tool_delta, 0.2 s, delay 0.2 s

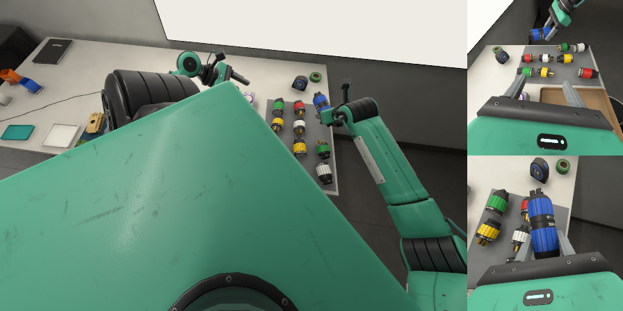R 368 562 435, 8 79 61, 95 -24 19, 49. L 38 480 464, 86 52 -4, -17 20 -96, 78. Camera 695, 0 91 41, 100 0 0

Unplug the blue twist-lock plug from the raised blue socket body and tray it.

R492470467502508467490 L564506545482488502500
